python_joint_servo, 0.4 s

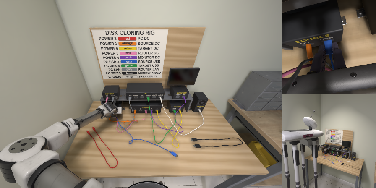R joints -81 92 110 101 -60 -40 -48, 790 295 48, 60 11 -79, 19 -98 0, 16. Torso joints 668. Base. Camera 255 14 673, 78 13 -61, 16 -99 0
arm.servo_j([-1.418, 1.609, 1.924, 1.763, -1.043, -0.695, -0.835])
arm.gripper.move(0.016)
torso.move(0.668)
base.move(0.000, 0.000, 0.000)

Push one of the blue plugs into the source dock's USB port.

arm.servo_j([-1.428, 1.610, 1.923, 1.775, -1.031, -0.685, -0.835])
arm.gripper.move(0.030)
